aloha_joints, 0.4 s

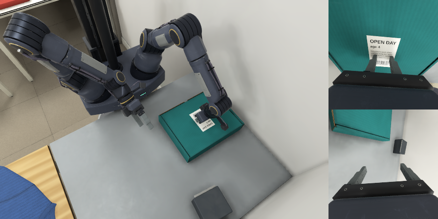R joints -27 22 12 139 64 -39 -144, 403 -41 193, 72 16 -67, 66 14 74, 100. L joints -19 50 -35 88 5 64 -8, 460 237 79, -31 0 -95, 1 -100 0, 36. Torso joints 475. Base. Camera 781 -181 985, -43 27 -86, 52 85 0
[-0.327, 0.878, -0.604, 1.528, 0.084, 1.117, -0.137, 0.33, -0.475, 0.382, 0.205, 2.425, 1.117, -0.672, -2.519, 0.91, 0.475, 0.000, 0.000, 0.000]

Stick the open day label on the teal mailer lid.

[-0.362, 0.816, -0.617, 1.633, 0.065, 1.076, -0.128, 0.33, -0.476, 0.380, 0.206, 2.425, 1.119, -0.672, -2.521, 0.91, 0.475, 0.000, 0.000, 0.000]
